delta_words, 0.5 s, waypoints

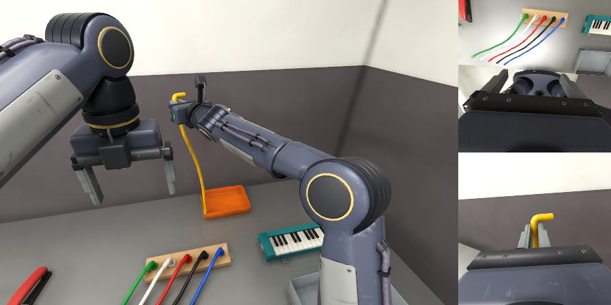R -163 225 654, -60 5 80, 80 3 59, 14. L -160 251 281, 0 100 0, 98 0 22, 110. Base. Camera 1628, 0 53 85, 100 0 0

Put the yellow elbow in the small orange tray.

R right 33 down 112 away 117 tipaway 5 cw 4 tipleft 2 close 14 L right 0 B500500500
